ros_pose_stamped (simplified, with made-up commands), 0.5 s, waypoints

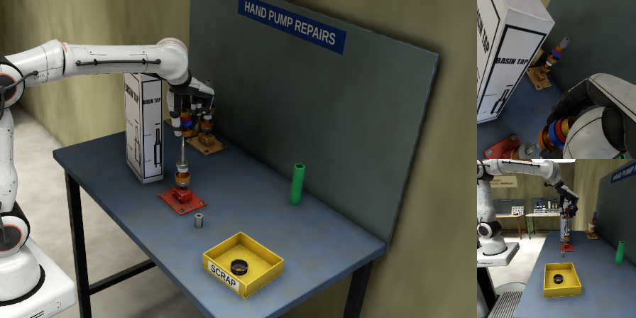R 623 6 262, 0 0 -100, 90 43 0, 38, tips 22 36 177, 34 95 178, 9 96 178, -14 61 80, -31 59 72. Camera -286 -1073 981, 63 59 -50, 71 -70 7
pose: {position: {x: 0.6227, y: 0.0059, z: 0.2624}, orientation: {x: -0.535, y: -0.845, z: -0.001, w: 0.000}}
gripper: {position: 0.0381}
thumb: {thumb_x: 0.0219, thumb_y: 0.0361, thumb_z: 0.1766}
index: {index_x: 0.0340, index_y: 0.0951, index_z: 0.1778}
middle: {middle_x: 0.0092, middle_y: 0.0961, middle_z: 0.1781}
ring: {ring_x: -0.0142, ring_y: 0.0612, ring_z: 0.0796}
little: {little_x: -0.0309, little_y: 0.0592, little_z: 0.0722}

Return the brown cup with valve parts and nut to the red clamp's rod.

pose: {position: {x: 0.6226, y: 0.0060, z: 0.2502}, orientation: {x: -0.535, y: -0.845, z: -0.002, w: 0.000}}
gripper: {position: 0.0233}
thumb: {thumb_x: 0.0235, thumb_y: 0.0511, thumb_z: 0.1735}
index: {index_x: 0.0328, index_y: 0.0873, index_z: 0.1759}
middle: {middle_x: 0.0089, middle_y: 0.0903, middle_z: 0.1760}
ring: {ring_x: -0.0144, ring_y: 0.0616, ring_z: 0.0792}
little: {little_x: -0.0303, little_y: 0.0590, little_z: 0.0727}
